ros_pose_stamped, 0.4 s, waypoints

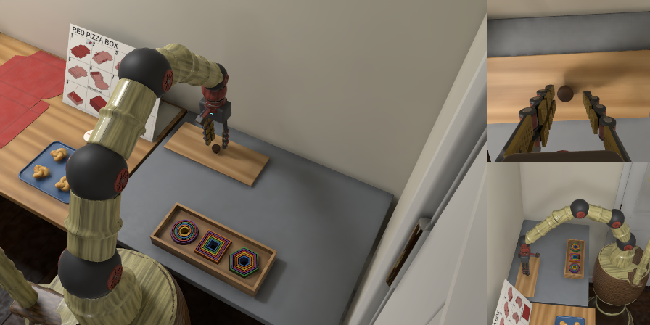R 683 -13 72, -1 0 -100, -16 -99 0, 44. Base. Camera -272 -452 1253, 59 21 -78, 34 -94 0
pose: {position: {x: 0.6834, y: -0.0135, z: 0.0724}, orientation: {x: 0.997, y: -0.080, z: -0.004, w: 0.001}}
gripper: {position: 0.0442}
base: {forward: 0.0000, left: 0.0000, turn_left: 0.000}

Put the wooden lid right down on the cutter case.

pose: {position: {x: 0.6839, y: -0.0069, z: 0.0454}, orientation: {x: 0.997, y: -0.080, z: -0.004, w: 0.002}}
base: {forward: 0.0000, left: -0.0001, turn_left: 0.000}
